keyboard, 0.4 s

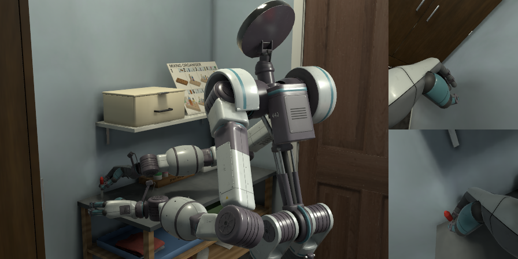R -431 652 1997, -75 58 -31, -39 -2 92, 0, tips 21 42 153, 24 69 155, 8 54 90. L -380 620 1647, -77 18 62, 64 9 77, 22, tips 21 -37 154, 30 -80 155, 6 -79 155. Base. Camera 718, 0 19 98, 100 0 0

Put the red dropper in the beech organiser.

R> r6 thumb 0 2 0 index 1 -1 0 middle 0 1 -6
